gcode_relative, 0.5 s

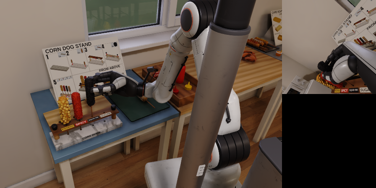R 495 338 231, -32 95 2, 95 32 1, 29, tips 22 40 178, 30 90 178, 6 90 177, -14 57 94, -30 56 85. Base. Camera -327 346 749, 80 -21 -56, -23 -97 4

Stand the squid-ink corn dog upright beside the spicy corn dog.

G91 G1 X2.1 Y-0.9 Z-40.6 A0.2 B0.7 C0.0 S13.9
